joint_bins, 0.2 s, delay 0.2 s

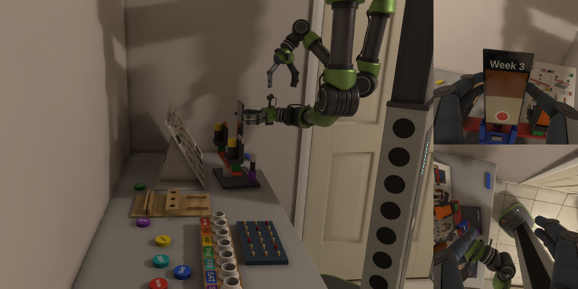R joints -6 -2 135 30 -102 145, 422 -132 368, 0 0 -100, -57 -82 0, 97, tips 0 -58 145, 12 56 147, -12 57 146. L joints -50 -13 88 -100 -60 -159, 460 131 264, 66 75 -3, 75 -66 5, 65, tips 0 41 144, 12 -41 146, -12 -41 146. Torso joints 803. Base. Camera -309 1396 578, 55 -79 -28, -82 -58 2

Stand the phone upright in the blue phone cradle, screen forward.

128 128 128 128 128 128 197 128 128 128 128 128 128 128 128 128 129 128 128 127 129 129 101 128 128 128 128 128 128 128 128 128 128 128 128 128
